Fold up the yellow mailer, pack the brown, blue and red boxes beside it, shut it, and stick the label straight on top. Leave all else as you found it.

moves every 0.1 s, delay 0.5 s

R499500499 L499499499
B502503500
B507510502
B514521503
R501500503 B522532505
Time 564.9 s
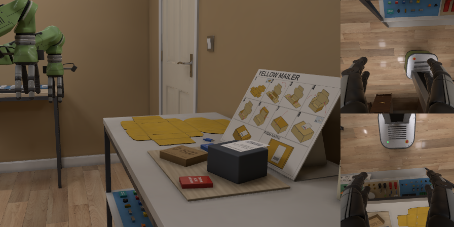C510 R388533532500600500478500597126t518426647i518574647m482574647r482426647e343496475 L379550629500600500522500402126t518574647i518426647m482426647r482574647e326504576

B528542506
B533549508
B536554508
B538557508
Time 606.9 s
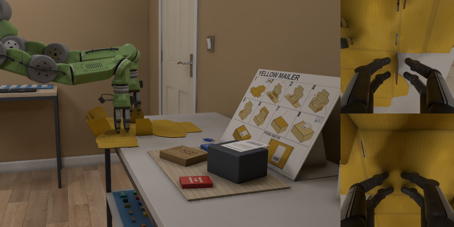C510 R452579603501600500475500597033t519473645i518522644m482523644r482478645e388515560 L459568645503600500475501597037t518526648i518473648m482473648r482526648e380504635

Rt499489503i500515503m500512503r500485502
Rt499488503i500516503m500513503r500487502 Lt500511500i500489500m500509500r500491500
Rt499487503i500516503m500514503r500488502 Lt500523500i500483501m500519493r500481493
Rt499487503i500516503m500515502r500490502 Li500483501m500519493r500481493
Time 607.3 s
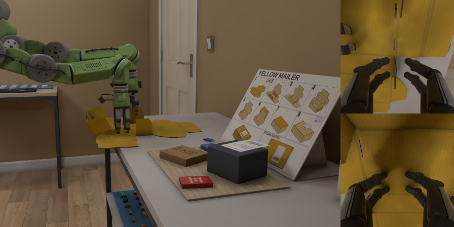C510 R452579604501600500475500597038t519472645i518526645m482527645r482473645e389515560 L457568646501600500475500597031t518523647i518476647m482477647r482524647e381503635

Rt499487502 Li500485500m500518492r500482492
Rt499487502i500515503m500514502r500493502 Lm500517490r500483490
Rt499487502 Lm500517490r500483490
R496519496t499488502r500494502
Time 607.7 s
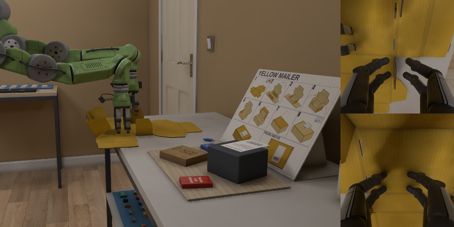C510 R452578604501600500475500597044t519470646i518531646m482529646r482466646e389515560 L457568646500600500475500597048t518533647i518469647m482484646r482516646e382503635

Rm500509501
Rt499489501i500514502m500508501r500495501
Rt499490501m500507501
Rm500505501r500496501 Lm500516491
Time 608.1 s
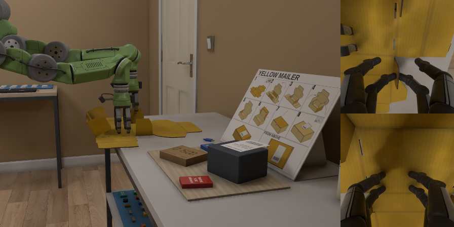C510 R453578604501600500475500597050t518467647i518532646m482535647r482465647e389515560 L457568645500600500475500597075t518546647i518455647m482493642r482507641e382503635

hold
Rt500493501m500504501r500497501
Rt500494501m500503501
hold
Rt500495500i500515501m500501500r500498501
Rt500496500 L501499501
Rm500500501r500499501
Rt501497501m500499501
Rt501498501m500498500r500499501
Ri500513502m500497500
Rt501499501m500496500r500500501 L498498498500501500500
Rt501500500i500511502m500495500 L493496495500503500500
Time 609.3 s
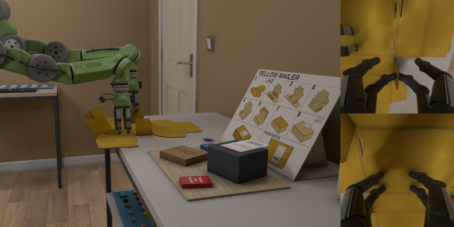C510 R453578604501600501475500597054t518464647i518534646m482538647r482465647e389515560 L457568646500600500475500597076t518546647i518454647m482493642r482507641e382503635

Rm500494500 L489496493500504500500
Rt500501500i500510502m500493500r500501501e497506498 L486497494e485511496
L484498494
Rt500502501m500492500r500502501 L483500494
Ri500509503m500492500 L483502494
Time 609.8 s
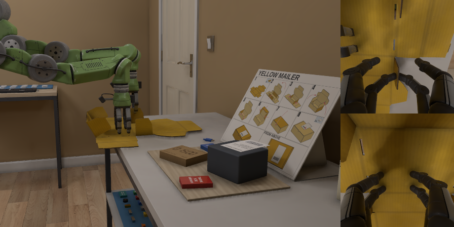C510 R453578604501600500474500597055t519464647i518535646m482537647r482465647e389515560 L456567645500600500477500597076t518546647i518454647m482493642r482507641e380503635

Rt500503501m500491500 L484504495
Rt500503500i500508502r500502501 L484507494
L484509494500500501500
Rt500503500i500506503r500502501 L484511494
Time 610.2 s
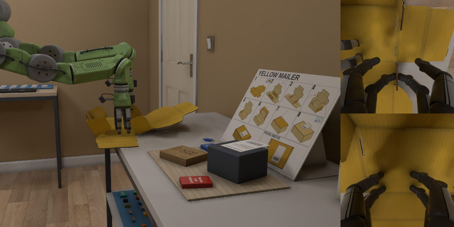C510 R453578604501600501474500597055t519464647i518535646m482536647r482465646e389515560 L451566642501600500479500598076t518546647i518454647m482493642r482507641e374507633

L486513493
Rt500504500i500505503m500498500 L488515492
Rm500501499r500503500 L489516492
Ri500504502m500504499 L490518493
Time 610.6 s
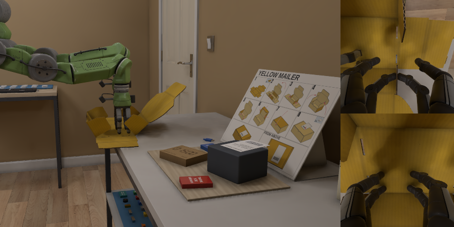C510 R453578604501600500474500597055t519465647i518536647m482530647r482466647e389515560 L445567640501600500479500598076t518546647i518454647m482493642r482506641e368510632

Ri500503502m500504500 L492519493
Rt499505500 L494517495
Rt499505499i500502502r500503501
Ri500501502m500501500
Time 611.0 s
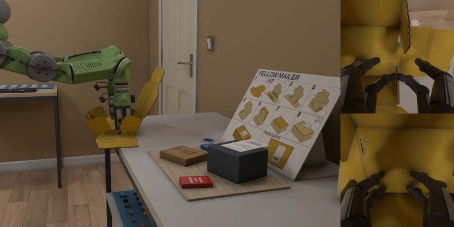C510 R453578603501600501474499597055t519466647i518536647m482528647r482466647e389515560 L440571637501600500479500598076t518546647i518454647m482493641r482506640e363513631

hold
Rt500501500i500500502
R495511498t501505500i500495500m500494500r500507500
R495496498t501510500i500489500m500488500r500512500
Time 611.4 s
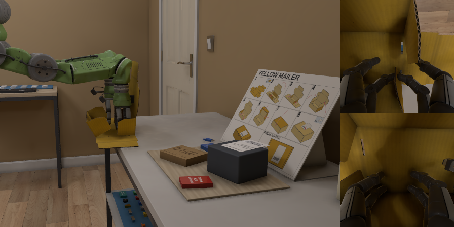C510 R453578603501600501475499597054t518466647i518536647m482532647r482467647e389515560 L438575635501600500479500598076t518546647i518454647m482493641r482506640e361516630

R495480497t500504500i500487500m500488500r500513500
R498465498t500504501i500488500m500495500r500507500
R495460493500500498500t500502501i500494500m500496500r500505500
R489463487501501497500t500506498i500491497m500491497r500509497
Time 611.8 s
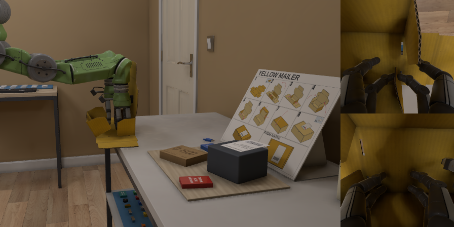C510 R453578604501600501475499597048t518471646i518535647m482532647r482466647e389515560 L438575635501600500479500598076t518546647i518454647m482493641r482506640e361516630

R485469480501502496500t500520492i500473488m500471488r500529488e481503485 Le502499500
R484476477501502495500t500501500i500499500m500501500r500501500 L497504498
R483485475501503494500t500495502m500508503r500493503
R481493473501503494500
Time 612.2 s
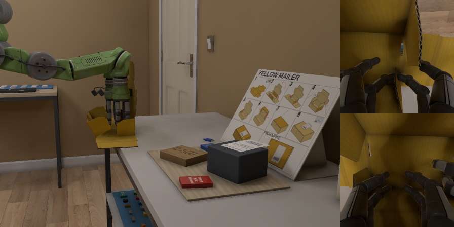C510 R451567602501600500475500597028t518478647i518522647m482522647r482478647e387512559 L439576636501600500479500598076t518546647i518454647m482493641r482506640e361516630

R480499471501503493500i500507502
R480501470501503493500
R483505475501503494500
R488513483500502496500
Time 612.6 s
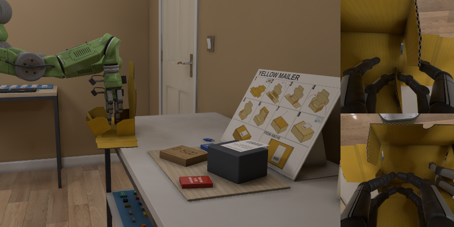C510 R446557594509600502478500598013t518484645i518513645m482514645r482487645e377514552 L438576635501600500479500598076t518546647i518454647m482493641r482506640e361515630

R494521492
R498526497
R499527499
R499527500
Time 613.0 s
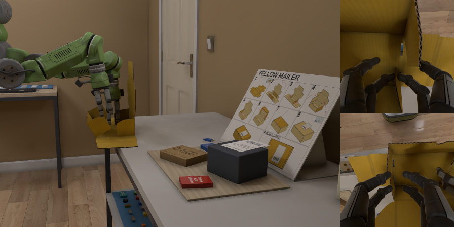C510 R438557583519598504482499598024t518480646i518520646m482520646r482480647e364519542 L438576635501600500479500598076t518546647i518454647m482493641r482506640e361515630

R499521500
hold
hold
R499500500
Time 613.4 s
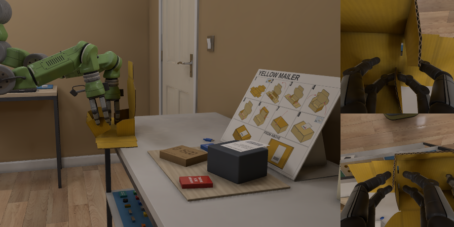C510 R437567581520598503483500599024t518480646i518520646m482520646r482480647e360524540 L438576635501600500479500598076t518546647i518454647m482493641r482506640e361515630

hold
Rt500505500i500495500m500495500r500505500
R500500499500501500500
R500500498500502500500i500495500m500495500r500505500
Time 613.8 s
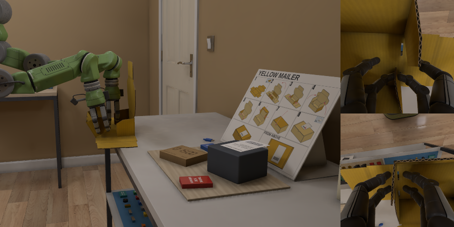C510 R437573581520598503483500599024t518480646i518520646m482520646r482480647e359525539 L438576635501600500479500598076t518546647i518454647m482493641r482506640e361515630

R500500498500502501500t500505500i500495500m500495500r500505500
R499500499500502501500i500495500m500495500r500505500
Rt500504500i500495500m500495500r500505500
Rt500505500i500495500m500495500r500506500
Ri500495500m500495500r500506500
R501500500499500504500t500505500i500495500m500495500r500506500
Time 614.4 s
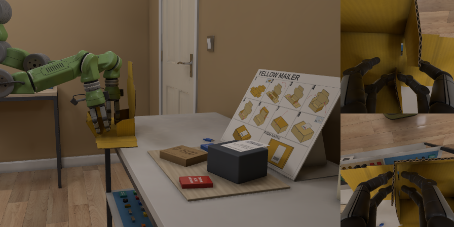C510 R437573581520598503484500599015t518485646i518515647m482515647r482485647e359525539 L438576635501600500479500598076t518546647i518454647m482493641r482506640e361515630

R504502501498499510500t500500499i500499499m500499499r500502499
R507504502498498515500t500513493i500481490m500480489r500520489
R507505503498498518500t500525484i500465475m500464475r500536474
R507504502497498518500t500533477i500456464m500455463r500545462
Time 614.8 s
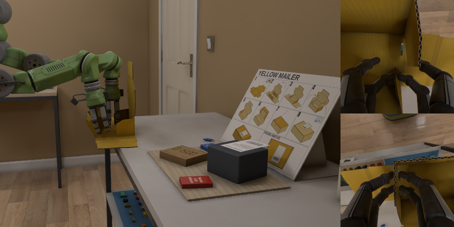C510 R437573581520598503486500599003t518490646i518510647m482510647r482491647e360525540 L438576635501600500479500598076t518546647i518454647m482493641r482506640e361515630

R506504502497498518500t500532478i500458465r500543463
R506505502497498518500t500531478r500543464
R505505502497498518500m500457465
R504503502497499514500
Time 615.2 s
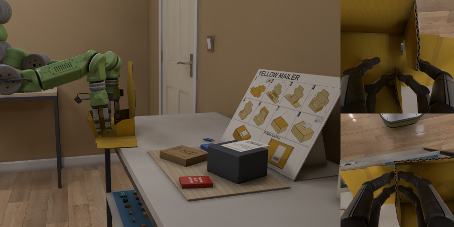C510 R438574581504600501484500599000t518493646i518506646m482507646r482494646e370521545 L438576635501600500479500598076t518546647i518454647m482493641r482506640e361515630

R502501501
hold
hold
R498501501500500501500
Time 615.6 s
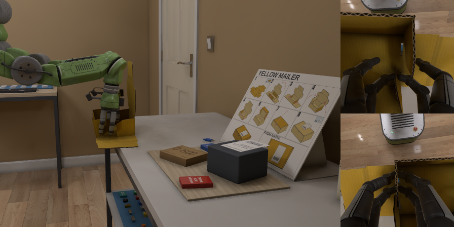C510 R440577582478598496481500598000t518494645i518506645m482506645r482494645e386513551 L438576635501600500479500598076t518546647i518454647m482493641r482506640e361516630

Lt500480500i500517500
Lt500478502i500514502
Lt500478502i500520498
Lt500479499i500520496
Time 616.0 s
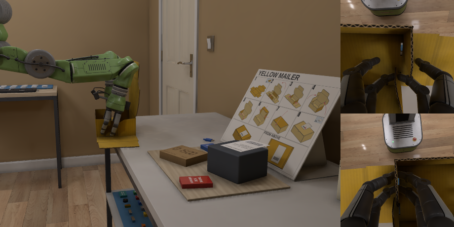C510 R441577582471595494480500598000t518494645i518505645m482506645r482495645e390511552 L438576635501600500479500598076t518546647i518454647m482493641r482506640e361515630

Lt500481497i500520495
Li500518494
Li500516495
Li500515495
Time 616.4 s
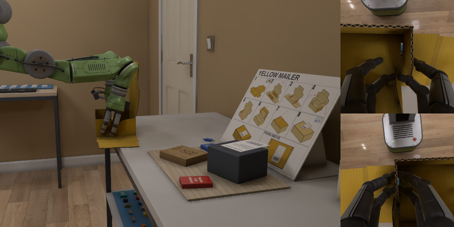C510 R441577582471595494480500598000t518494645i518506645m482506645r482495645e390511552 L438576635501600500479500598046t518528648i518466648m482493641r482506640e361515630

hold
Lt500497499i500514494
Rr500542465 Lt500493498i500514493
Lt500489497
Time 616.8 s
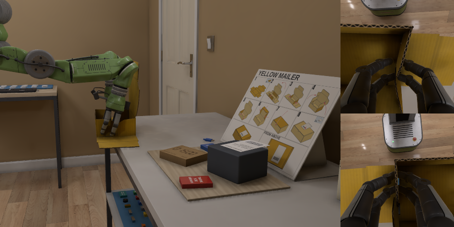C510 R441577582471595494480500598000t518494645i518505645m482506645r482495645e390511552 L438576635501600500479500598003t518508646i518489642m482493641r482506640e361515630

Lt500486495
R500501501 Lt500483493
R502501501500499501500 L498504500500498501500t500481491
R504501502500498501500 L499504500
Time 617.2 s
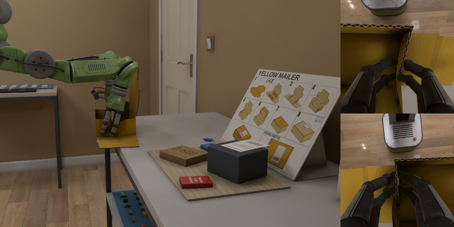C510 R441577582471595494480500598000t518494645i518505645m482506645r482495645e390511552 L438576635501600500479500598000t518510647i518495641m482493641r482506640e361515630

R505501502500498501500 L499504499499497501500
R505501502500498501500 L499504499
R505501502500498501500 L499504500499497501500
R504501502499498501500 L499504500
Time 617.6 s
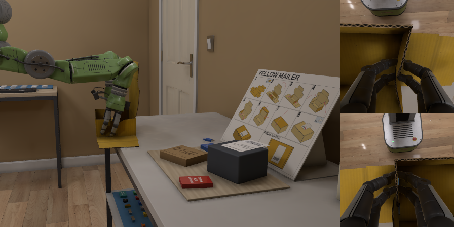C510 R441577582471595494480500598000t518493645i518505645m482506645r482495645e390511553 L438575635501600500479500598000t518508647i518494642m482493641r482506640e361515630

R504501502499498501500 L499504499500497501500
R503501502500498501500 L499504499
hold
hold
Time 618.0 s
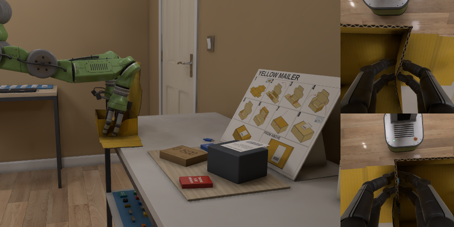C510 R444577582471595493476500597000t518493645i518505645m482506645r482495645e393510554 L439576636501600500475500597000t518506647i518493642m482493641r482506640e361515630

hold
Rt500517491i500476486m500475486r500524486 L498509499500500499500e497499500
R499500501t500501500i500499500m500499500r500501500 L498514499500500497500
R499499501t500499500i500501500m500501500r500499500 L497517499501500496500
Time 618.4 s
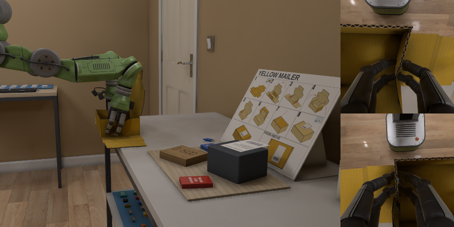C510 R446577582471595492473500596000t518493645i518505645m482506645r482495645e394510554 L439576636501600501472499596000t518506647i518493642m482493641r482506640e361515630

R499498501t500499500m500501500r500499500 L497518500501500497500
R500497501t500499499i500501499m500501500r500499500 L497518500t500500499
R501495501t500498499i500502499m500501499r500498499 Lt501501498
R501489500t500491500i500511500m500509500r500490500 Lt501501497
R500482500t500483500i500516501m500517500r500482500 Lt501496496
